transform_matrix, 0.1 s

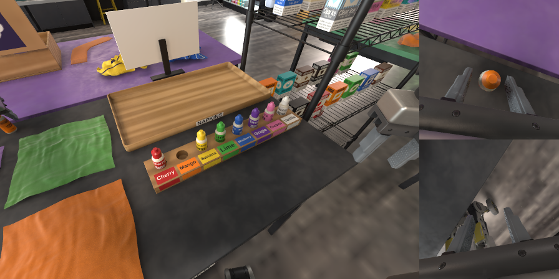R 266 -338 167, 0 0 -100, -35 -94 0, 49. L 630 585 46, 50 29 -82, 49 -87 0, 55. Base. Head -8 48. Camera 118 -11 428, 66 -9 -74, -14 -99 0
right matrix: 0.938 -0.346 0.003 0.266 -0.346 -0.938 0.000 -0.338 0.003 -0.001 -1.000 0.167; gripper: 0.049
left matrix: 0.714 0.490 0.499 0.630 0.399 -0.872 0.285 0.585 0.575 -0.005 -0.818 0.046; gripper: 0.055
base: 0.000 0.000 0.000
head: -0.138 0.837

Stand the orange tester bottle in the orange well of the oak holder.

left matrix: 0.714 0.490 0.499 0.630 0.399 -0.871 0.286 0.585 0.575 -0.005 -0.818 0.046; gripper: 0.050
base: 0.000 0.000 -0.001
head: -0.141 0.835
